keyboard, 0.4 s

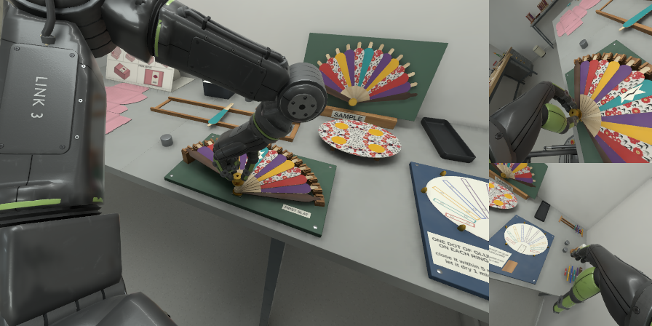R 557 90 34, 0 100 0, 58 0 82, 96, tips 15 -12 123, 21 106 124, 4 106 125, -13 107 122, -28 104 102. L -15 319 348, 0 100 -1, 95 -1 -30, 12, tips 14 -33 125, 24 -58 125, 6 -60 126, -10 -43 56, -22 -42 51. Base. Head 35 40. Camera 1252, 0 64 77, 100 0 0

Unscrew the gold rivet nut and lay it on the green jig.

L> r1 w1 q6 z7 thumb -2 20 5 index 2 -12 3 middle 0 -12 3
